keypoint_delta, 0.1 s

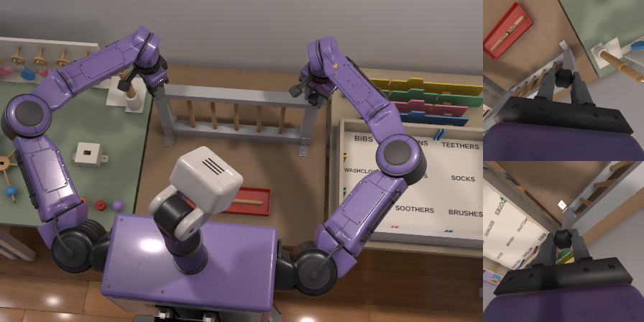R 195 1324 751, 0 100 -1, -77 1 64, 32. L -247 1324 780, 0 100 -1, -64 1 76, 32. Base. Camera 1648, -1 92 39, 100 1 0

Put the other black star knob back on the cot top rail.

R502509524494501512509500493 L502510532501499485499500517 B500500500
